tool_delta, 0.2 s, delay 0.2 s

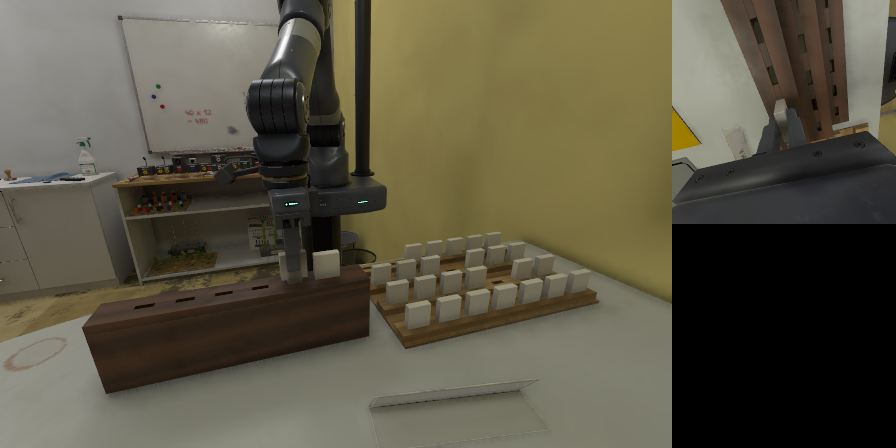R -74 205 426, 0 100 1, -27 -1 96, 12. Base. Camera 359, -1 32 95, 100 3 0

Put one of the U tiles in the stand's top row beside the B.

R500500509500500500488
